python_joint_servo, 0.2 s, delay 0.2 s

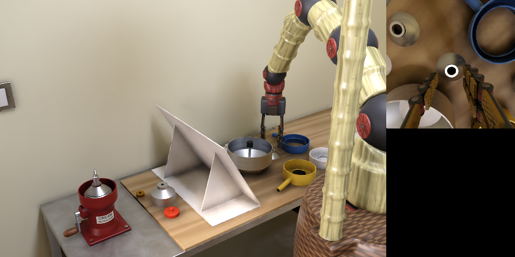R joints 15 57 7 75 0 40 -160, 718 -184 860, 0 0 -100, -58 -82 0, 46. Torso joints 318. Camera -569 737 1656, 82 -37 -43, -43 -90 -3
arm.servo_j([0.264, 0.996, 0.131, 1.310, 0.005, 0.703, -2.796])
arm.gripper.move(0.046)
torso.move(0.318)

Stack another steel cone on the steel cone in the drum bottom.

arm.servo_j([0.266, 1.036, 0.142, 1.285, 0.006, 0.676, -2.791])
